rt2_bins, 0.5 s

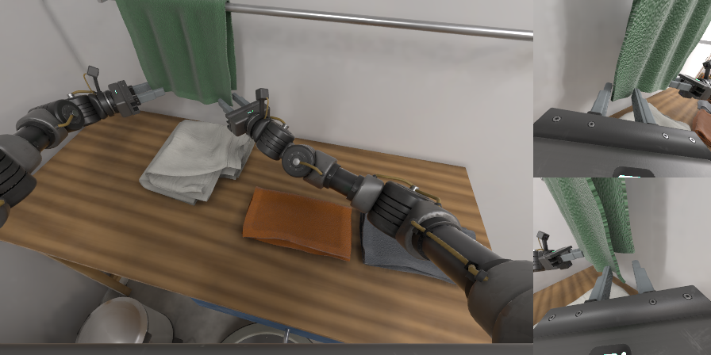R 721 107 1010, 79 62 0, 62 -79 0, 36. L 774 321 1016, 53 -85 0, -85 -53 0, 36. Base. Head 0 52. Camera 125 0 1420, 61 0 -79, 0 -100 0

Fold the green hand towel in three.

0 128 128 128 128 128 128 193 128 128 128 128 128 128 195 128 128 128 128 128
